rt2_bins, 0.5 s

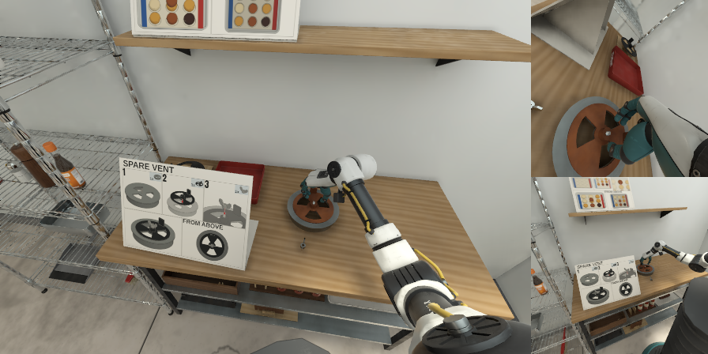R 523 -395 91, 11 -13 -98, 77 64 0, 39, tips 15 20 124, 23 74 125, 6 74 125, -10 40 66, -22 39 60. Base. Camera 69 -35 702, 68 -26 -68, -36 -93 0

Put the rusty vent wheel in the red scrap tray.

0 127 128 102 128 128 128 152 128 128 128 128 128 128 128 128 128 128 128 128 128 128 128 128 128 128
